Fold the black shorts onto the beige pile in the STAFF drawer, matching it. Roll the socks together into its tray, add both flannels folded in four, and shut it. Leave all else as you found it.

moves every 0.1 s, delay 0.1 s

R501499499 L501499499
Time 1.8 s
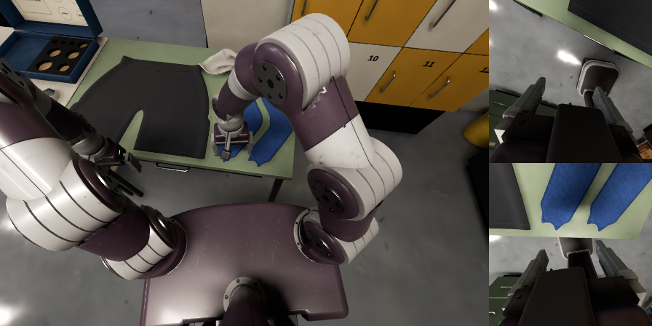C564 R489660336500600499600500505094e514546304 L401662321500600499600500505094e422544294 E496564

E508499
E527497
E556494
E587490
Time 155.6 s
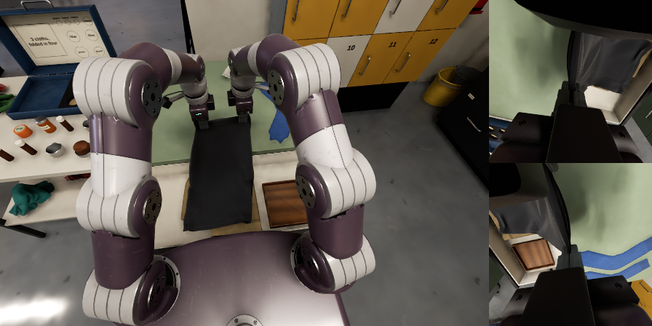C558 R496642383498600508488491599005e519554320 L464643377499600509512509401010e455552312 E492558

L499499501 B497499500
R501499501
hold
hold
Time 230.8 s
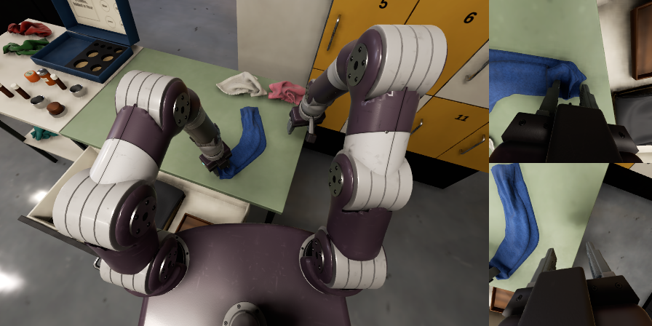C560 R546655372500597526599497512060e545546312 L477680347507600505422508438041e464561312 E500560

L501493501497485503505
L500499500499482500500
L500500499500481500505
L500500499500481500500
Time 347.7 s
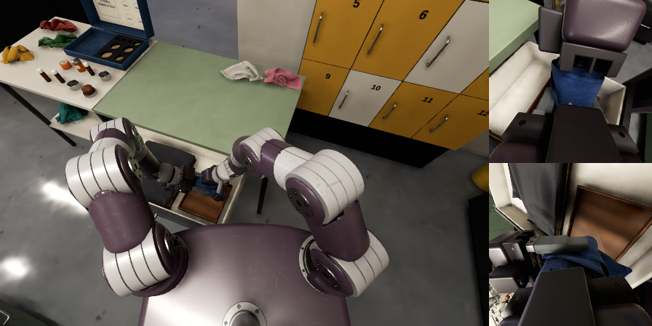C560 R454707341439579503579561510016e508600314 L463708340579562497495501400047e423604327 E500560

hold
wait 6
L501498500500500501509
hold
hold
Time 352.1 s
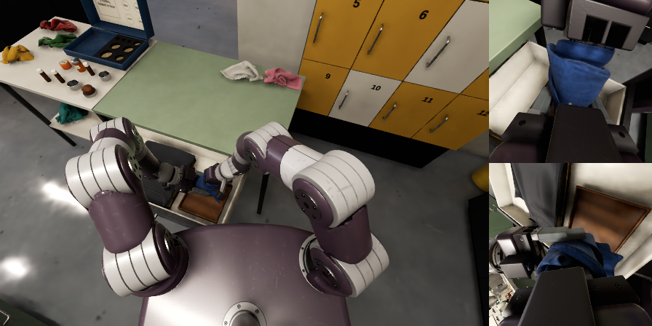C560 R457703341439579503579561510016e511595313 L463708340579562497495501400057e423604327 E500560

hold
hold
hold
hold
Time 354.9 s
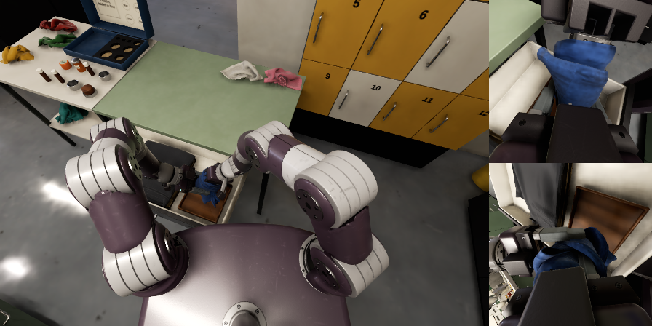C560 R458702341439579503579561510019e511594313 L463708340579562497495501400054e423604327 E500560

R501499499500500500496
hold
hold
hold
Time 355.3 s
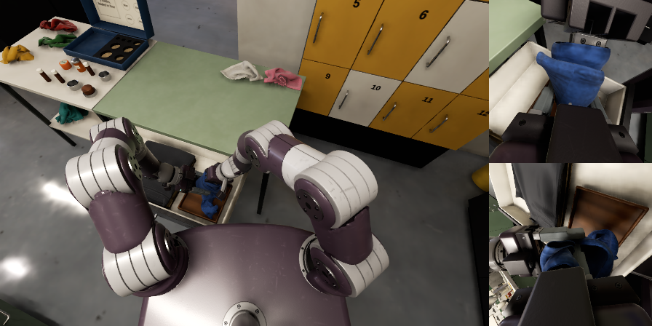C560 R458702341439579503579561510016e511594313 L463708340579562497495501400054e423604327 E500560

hold
hold
hold
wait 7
R500500500500500500492
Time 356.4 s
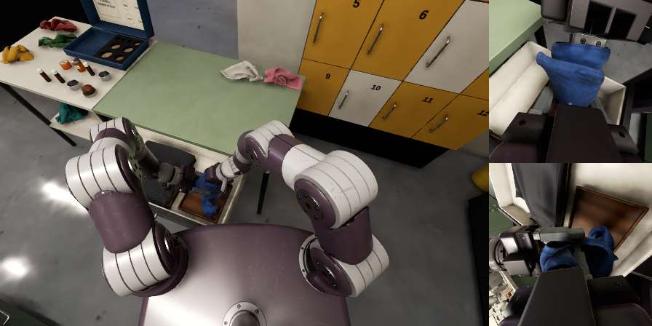C560 R458702341439579503579561510016e511594313 L463708340579562497495501400054e423604327 E500560

R500500500500500500492
R501499499
hold
hold
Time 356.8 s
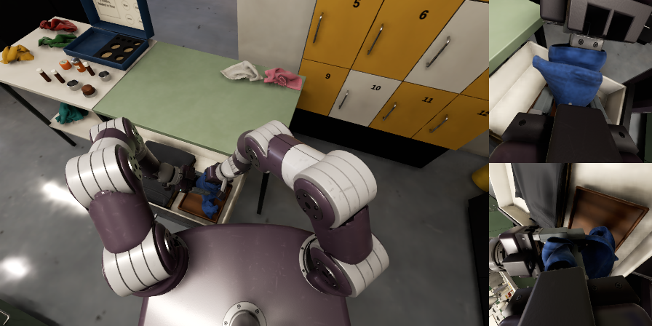C560 R458702341439579503579561510007e511594314 L463708340579562497495501400054e423604327 E500560

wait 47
L500499500500500500521
hold
L501499499
hold
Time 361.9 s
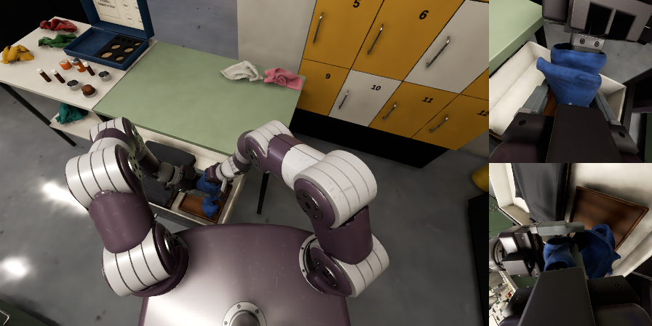C560 R458702341439579503579561510007e511594314 L463708341579562497495501400075e423604327 E500560

L499497499500500501504
L491491499
L483486499500500501503e487487501
L480484500
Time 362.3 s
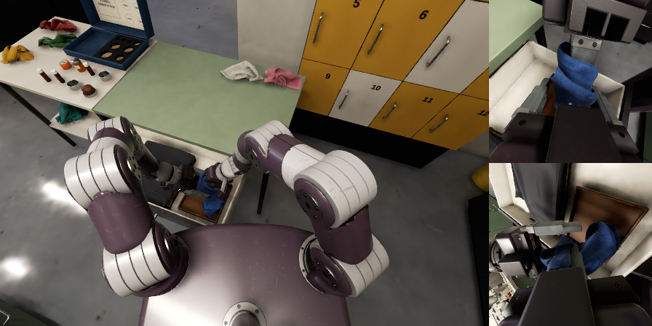C560 R458702341439579503579561510007e511594313 L461706340578562497495501400079e422602326 E500560

L480484500499500500503
L481483499
L479482499500500501500
L471482501502501506500
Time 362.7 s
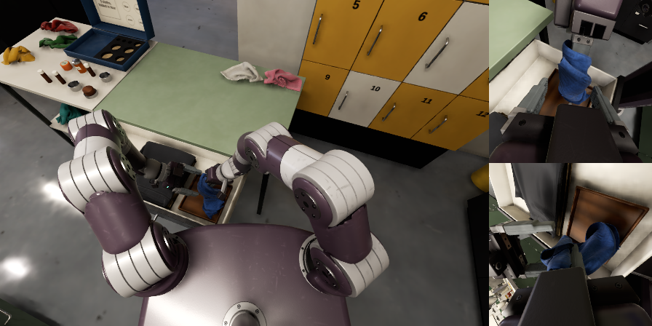C560 R458704341439579503579561510007e511596314 L452701341578562497496500400085e415597327 E500560

L464482503502501511500
L461482504502501513500
L461481504502501514500
L461481504502501515500
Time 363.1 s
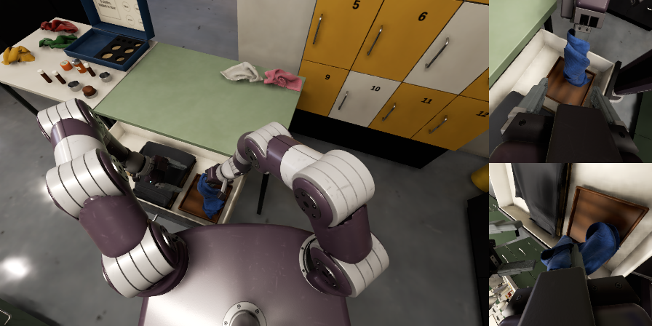C560 R458704341439579503579561510007e511596314 L436693343569572498495503400085e410586323 E500560

L460481505502501515500
L460481504502501514500
L460481504502500514500
L460481504501500515500
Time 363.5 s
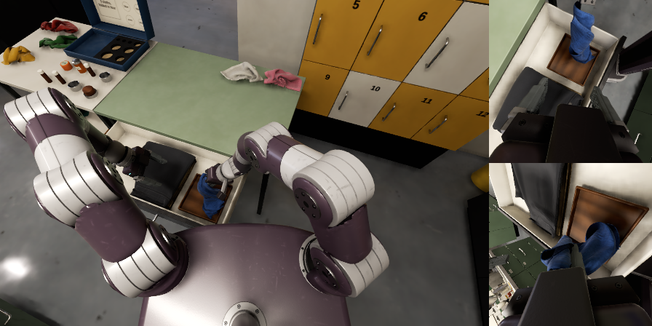C560 R458704341439579503579561510007e511596314 L418685345552585501493505400085e409574317 E500560

L460481505501501515500
L459480505502501515500
L463482504502501514500
L479488503
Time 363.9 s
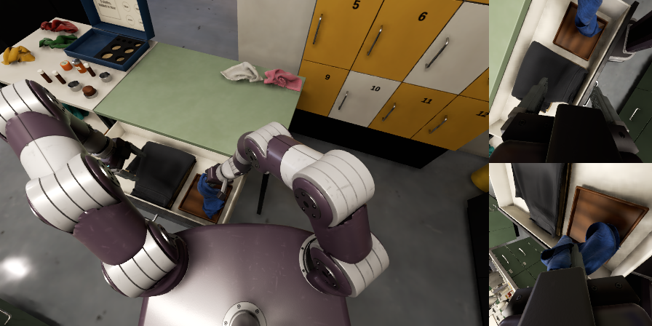C560 R458704341439579503579561510007e511596314 L400677348533595503491506401085e409567313 E500560

L494496501500500503500
L500499500
hold
R500497499501500502500
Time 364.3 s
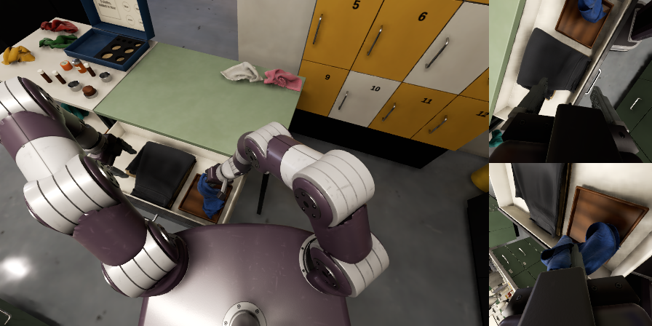C560 R458704341439579503579561510007e511596314 L394675349526597504490506401085e409565312 E500560

R499491501501503507500
R498486504502505511500
R498484505503505514500
R498483505503506514500
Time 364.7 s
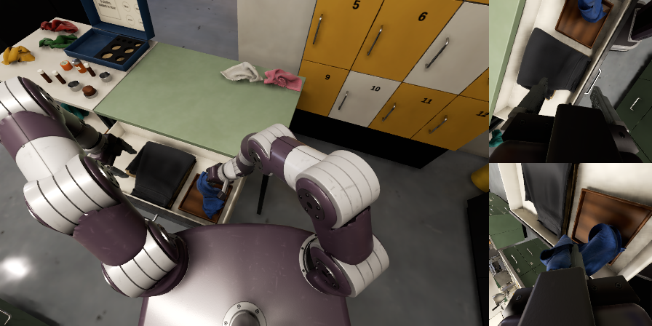C560 R457700342432573507573568508007e514596313 L395675349526597504490506401085e409565312 E500560

R498483505503506514500
R498483505503506514500
R498483504502506514500
R498483504502505514500
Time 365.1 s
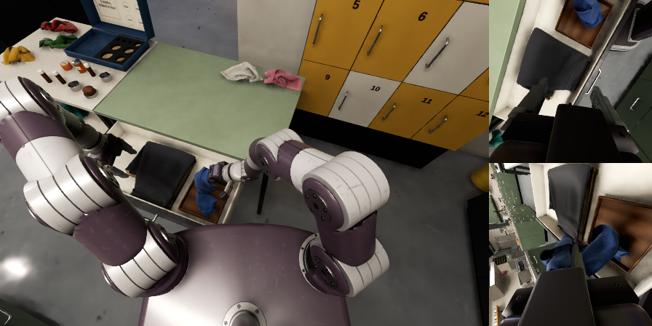C560 R456693345419556517558581505007e517597311 L394675349526597504490506401085e409565312 E500560

R498482505503505515500
R499482505503506515500
R499483504503506514500
R499481505503506514500
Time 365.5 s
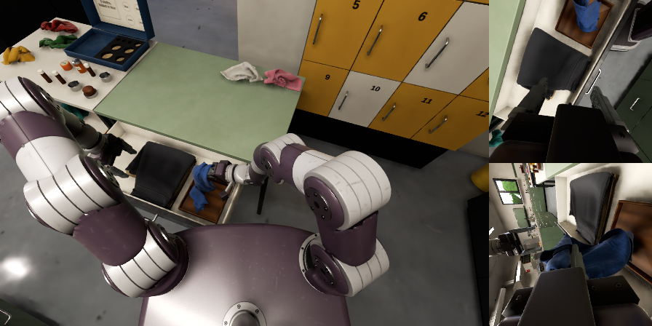C560 R455686347411537526540592504007e520600310 L394675349526597504490506401085e409565312 E500560

R498476507504506512500
R496470510506506511500
R495468510506506511500
R495467511506506511500
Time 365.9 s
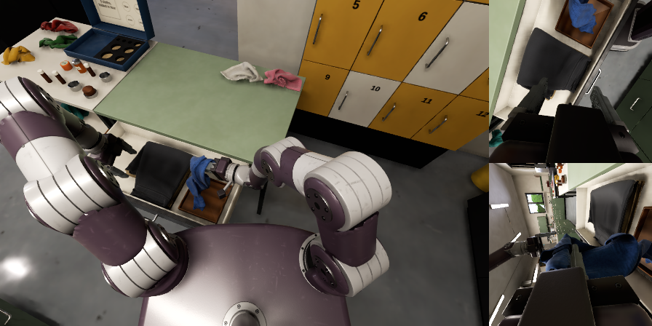C560 R454675351409518537523597508007e519601308 L394675349526597504490506401085e409565312 E500560

R496467511507506510500
R496467510507506510500e494495498
R496467510506506511500e491493503 Le499501501
R496467510506506511500e491495502
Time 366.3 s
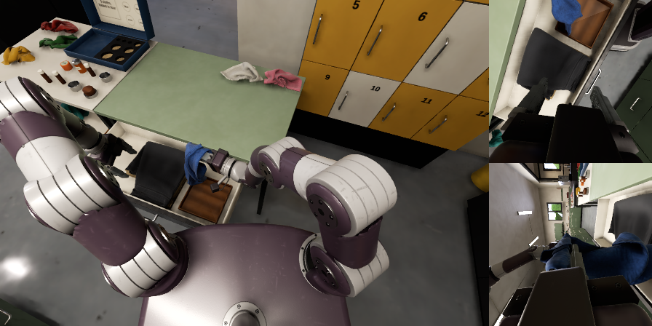C560 R451662356411500546509598516007e518598307 L394675349526597504490506401085e409565312 E500560

R496468510507506511500e493498497
R497467510507506511500e494499496
R497467510506506510500e494497497
R497466510506506510500
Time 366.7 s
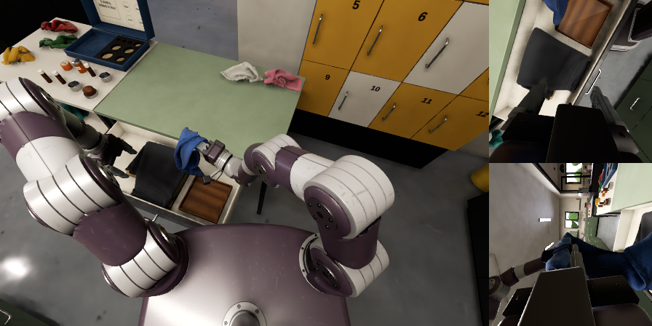C560 R449647361417482553495597525007e515596306 L395675349526597504490506401085e409565312 E500560

R497467509506506511500
R497468509507507511500
R498468509507507511500
R498468509506506510500
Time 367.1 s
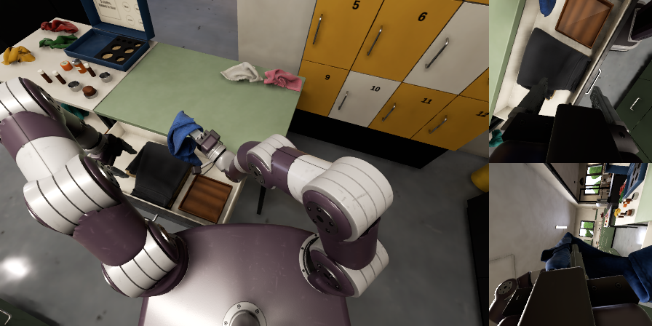C560 R447633366427464558483592536007e512595305 L395675349526597504490506401085e409565312 E500560

R498468509506506510500
R498470508506506510500
R500483504
R501494500501501502500
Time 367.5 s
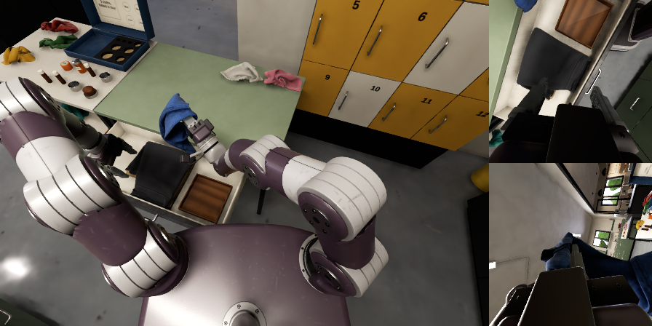C560 R446620371439448560474585546007e509595305 L395675349525597504490506401085e409565312 E500560

hold
hold
hold
hold
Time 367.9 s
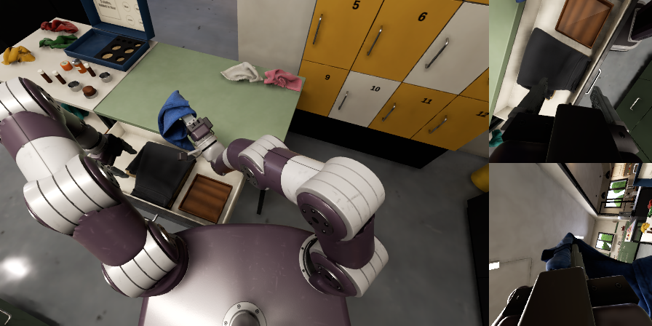C560 R446618371440447560473584547007e508595305 L395675349526597504490506401085e409565312 E500560

hold
hold
hold
hold
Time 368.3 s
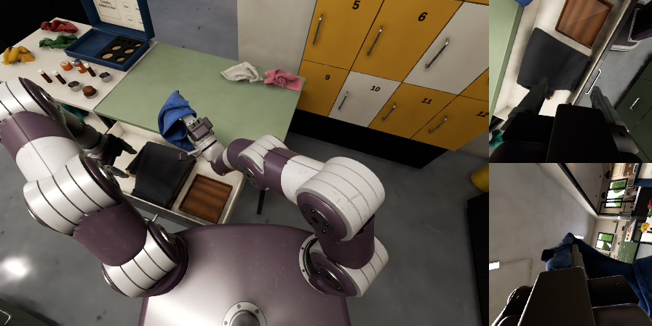C560 R446619371440447560473584547007e508595305 L395675349526597504490506401085e409565312 E500560

hold
hold
hold
hold
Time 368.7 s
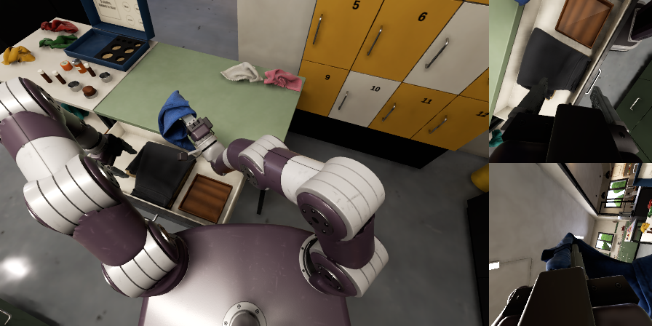C560 R446619371440447560473584547007e508595305 L395675349526597504490506401085e409565312 E500560

hold
hold
hold
hold
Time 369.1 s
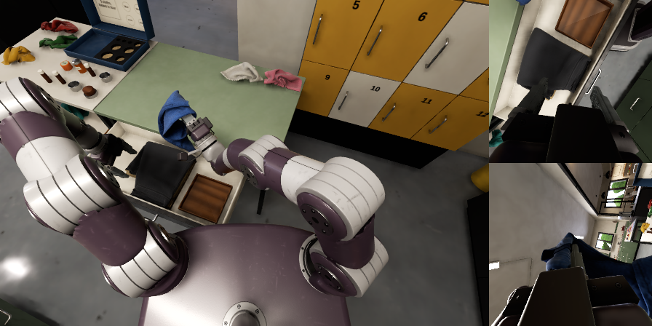C560 R446619371440447560473584547007e508595305 L395675349526597504490506401085e409565312 E500560

hold
hold
hold
R501499499492493508500
R501499499484485516500
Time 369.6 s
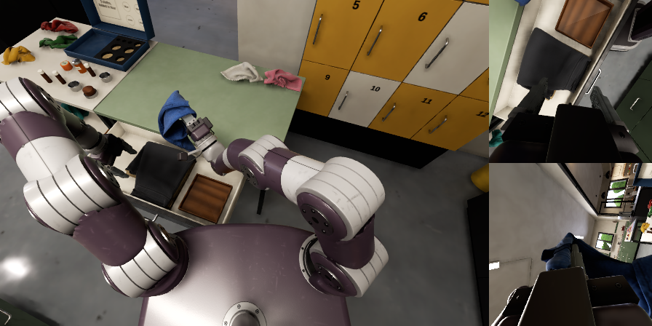C560 R446619371440447560473584547007e508595305 L395675349526597504490506401085e409565312 E500560

R501499499481483519500
R502499499481483519500
R501499498481483519500
R501499498481483518500
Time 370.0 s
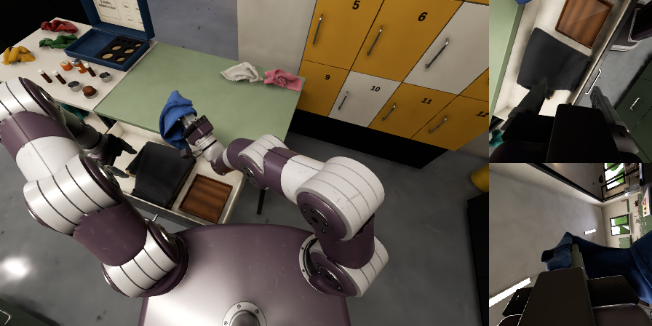C560 R446619371440447560443581514007e508595305 L395675349526597504490506401085e409565312 E500560

R501499499482483518500
R502498499481484519500
R502499499481484519500
R501499499481483519500
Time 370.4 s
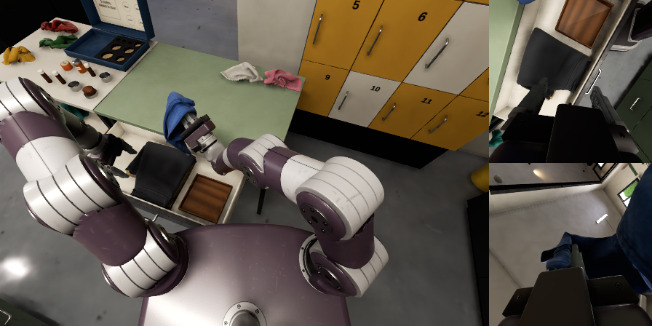C560 R446619371440447560423559476007e508594305 L395675349526597504490506401085e409565312 E500560

R501498499481483519500
R501498499483485517500
R501499499490491511500
R501499498496497504500
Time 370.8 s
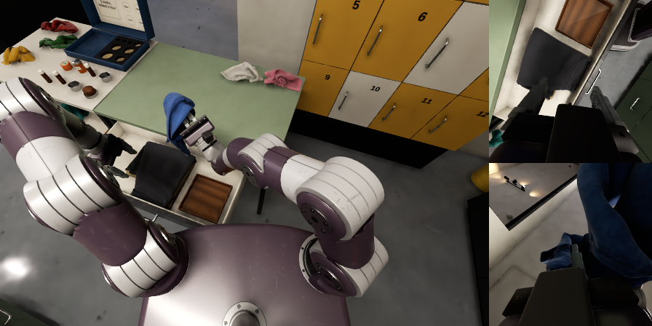C560 R446618371440447560421525444007e508594305 L395675349526597504490506401085e409565312 E500560

hold
hold
hold
hold
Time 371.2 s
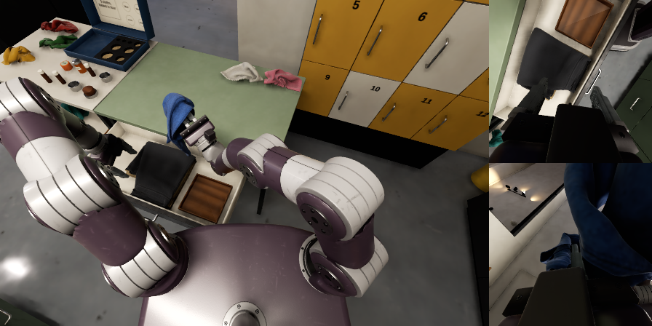C560 R446618371440447560422520441007e508594305 L395675349526597504490506401085e409565312 E500560

hold
hold
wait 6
R499497502
R493491510500500499500
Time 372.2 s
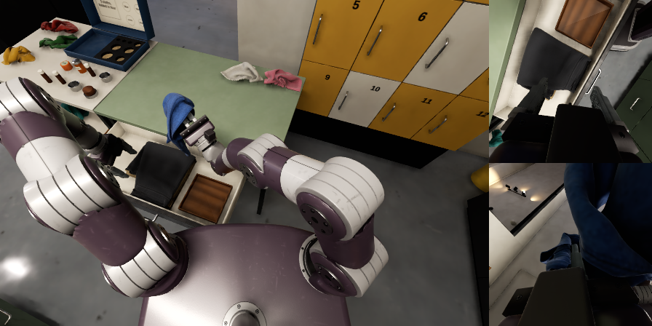C560 R446618371440447560422521441007e508594305 L395675349526597504490506401085e409565312 E500560

R485481521499501498500
R477469531499502498500
R472456540498502497500
R469443545497503496500
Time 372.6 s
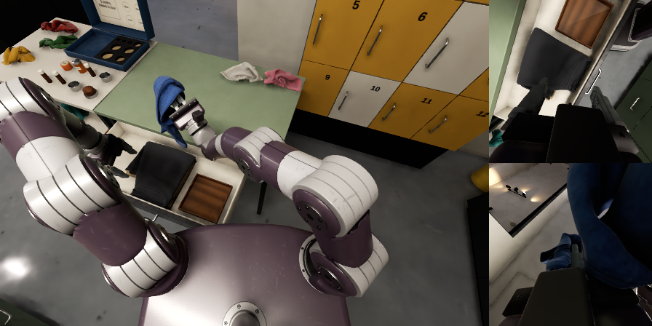C560 R437608383440449562422522442007e506592308 L395675349525597504490506401085e409565312 E500560

R470431546497503496500
R474421542496503496500
R481414536495504496500
R489411527495503496500
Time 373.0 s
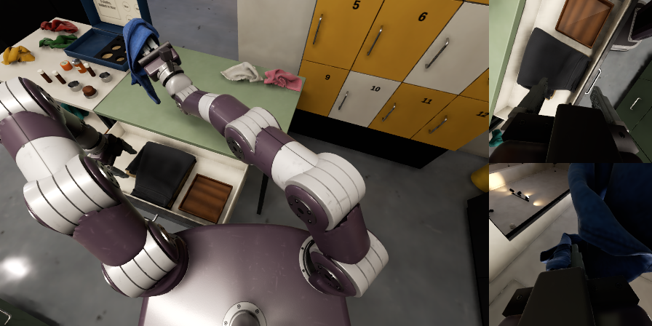C560 R424577403440455567420524444007e502584313 L395675349525597504490506401085e410565311 E500560

R497413516496502496500
R504420507496502497500
R508430500496502497500
R510443495497502498500
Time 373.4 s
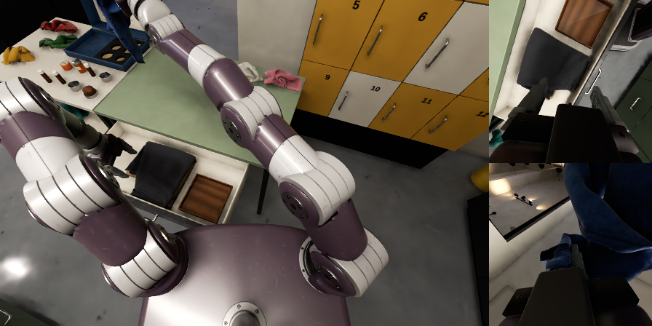C560 R422542410440462571420524446007e501574316 L395675349525597504490506401085e409565311 E500560

R510458493498501499500
R508473494498500499500
R505487497
R503496498
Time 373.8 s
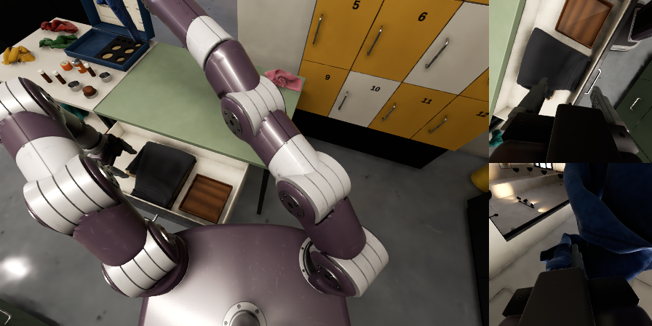C560 R425526408440466573420524446007e502569316 L395675349526597504490506401085e409565312 E500560

hold
hold
hold
hold
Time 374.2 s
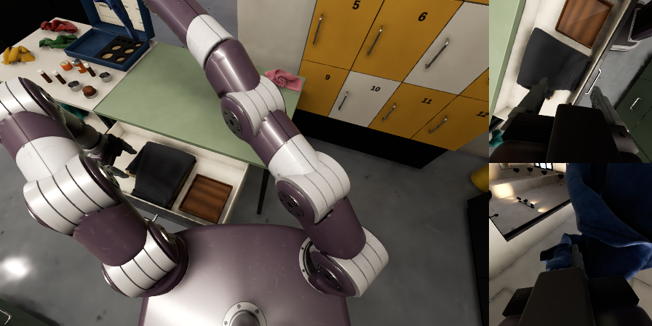C560 R425526408440466573420524446007e502569316 L395675349526597504490506401085e409565311 E500560

hold
R503499496
hold
hold
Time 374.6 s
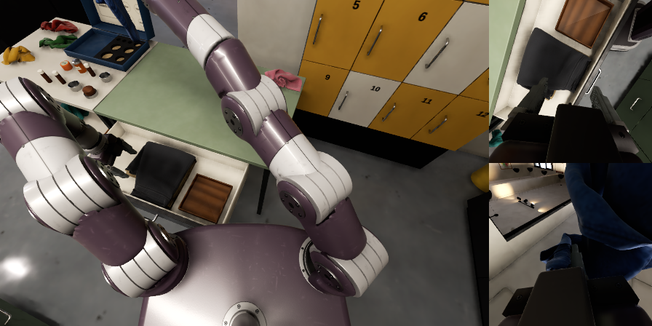C560 R425526408440466573420524446007e502568315 L395675349526597504490506401085e409565311 E500560

hold
hold
hold
hold
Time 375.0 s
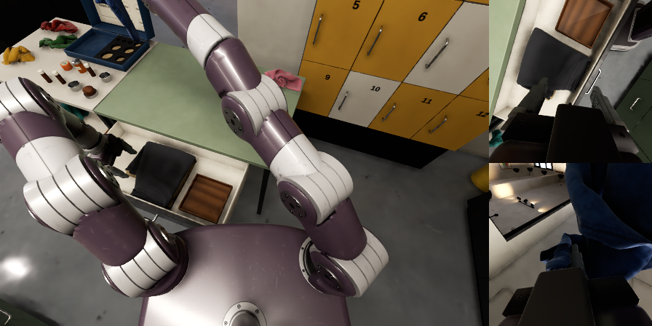C560 R425526408440466573420524446007e502568315 L395675349526597504490506401085e409565311 E500560

hold
R503499498497498504500
R503499498494497508500
R502499499493496509500e494517507
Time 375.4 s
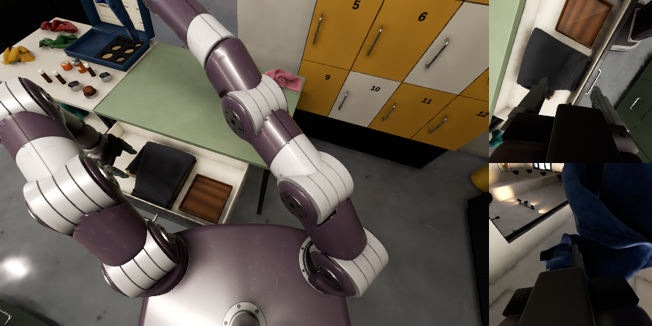C560 R426526408441466573420519443007e502568315 L395675349526597504490506401085e409565311 E500560

R502499498493496509500
R502500498492496509500
R502498497489493514500
R503499497485490519500
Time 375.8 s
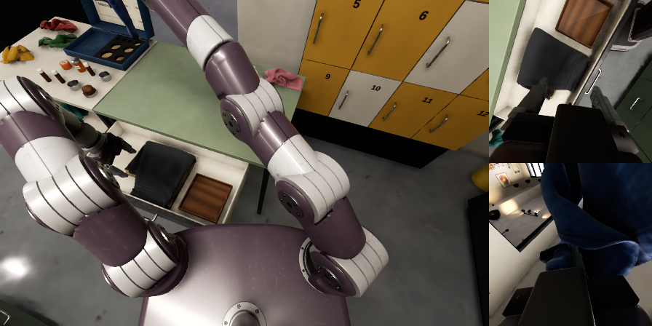C560 R425524408441466573422499437007e501570316 L395673349525597504490506401085e410564311 E500560

R502501498483489521500
R502500498482490522500
R502498497482490522500
R503498497482490522500
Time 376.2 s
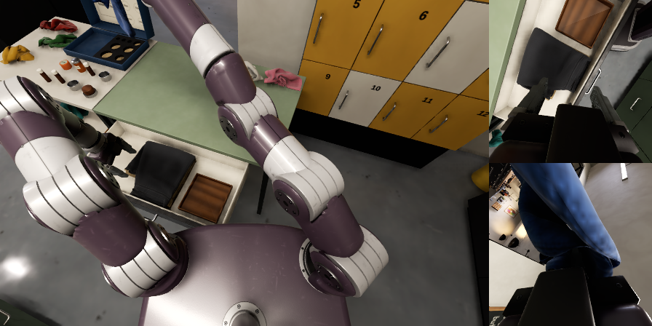C560 R425525408440466573440459431007e500577318 L395674348526597504490506401085e410565311 E500560

R503499498482490522500
R502500498482490522500
R502499498482490522500
R502499497484490520500
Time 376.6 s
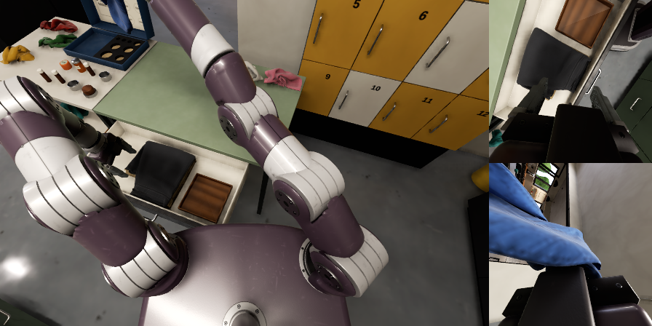C560 R425525408441466573471425441007e500576318 L395674349526597504490506401085e410565311 E500560

R502499497490494512500
hold
hold
hold
